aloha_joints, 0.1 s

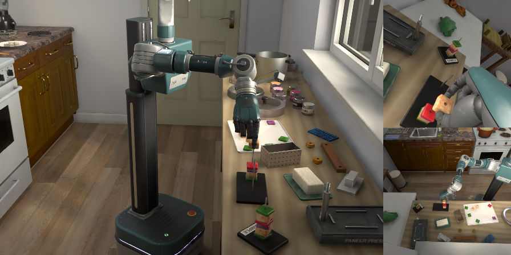R joints 117 47 -119 69 74 -77 85, 679 -399 997, 9 5 -99, 49 -87 0, 13, tips 16 27 124, 15 65 125, 7 45 62, -10 43 56, -22 42 51. Torso joints 587. Base. Camera 1142 -1424 1500, -51 77 -38, 83 56 1
[2.047, 0.815, -2.079, 1.210, 1.290, -1.350, 1.486, 0.13, 0.016, 0.027, 0.124, 0.015, 0.065, 0.125, 0.007, 0.045, 0.062, -0.010, 0.043, 0.056, -0.022, 0.042, 0.051, 0.587, 0.000, 0.000, 0.000]

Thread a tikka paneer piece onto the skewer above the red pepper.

[2.040, 0.817, -2.079, 1.212, 1.286, -1.345, 1.492, 0.00, 0.017, 0.041, 0.120, 0.017, 0.051, 0.121, 0.007, 0.045, 0.062, -0.010, 0.043, 0.056, -0.021, 0.041, 0.052, 0.587, 0.000, 0.000, 0.000]
